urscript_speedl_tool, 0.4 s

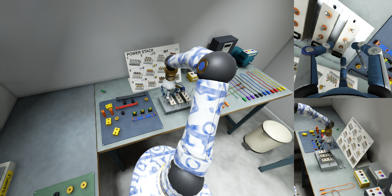R 143 611 544, 5 100 -6, -95 3 -30, 51, tips 0 -35 146, 28 17 146, -28 17 146. Base. Camera 690, 0 76 65, 100 0 0

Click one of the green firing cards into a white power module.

speedl(in_tool([0.006, -0.002, -0.083, 0.00, 0.00, 0.00]), a=5)
rq_move(161)
set_thumb([0.000, 0.000, 0.000])
set_index([0.000, 0.000, 0.000])
set_middle([-0.003, -0.001, 0.001])
set_base([0.000, 0.000, 0.000])
